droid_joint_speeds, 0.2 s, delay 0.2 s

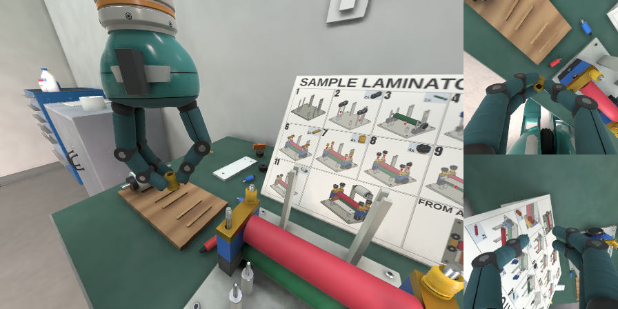R joints 135 110 -122 122 106 -85 -103, 328 -405 246, 1 0 -100, -71 70 0, 34, tips 0 -26 145, 12 25 147, -12 25 147. L joints 83 47 -64 117 -94 95 0, 376 78 154, 2 0 -100, 6 -100 0, 6, tips 0 12 145, 12 -10 147, -12 -12 147. Torso joints 480. Base. Head 0 26. Camera 200 0 266, 90 0 -44, 0 -100 0

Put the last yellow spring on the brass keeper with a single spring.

[0.00, 0.00, 0.00, 0.00, 0.00, 0.00, 0.01, 0.73, 0.000, 0.000, 0.000, 0.000, 0.000, 0.000, 0.000, 0.000, 0.000, 0.17, -0.38, -0.05, -0.08, 0.01, 0.06, 0.45, 1.00, 0.000, 0.000, 0.000, 0.000, 0.000, 0.000, 0.000, 0.000, 0.000, 0.000, 0.000, 0.000, 0.00, 0.00, 0.00]
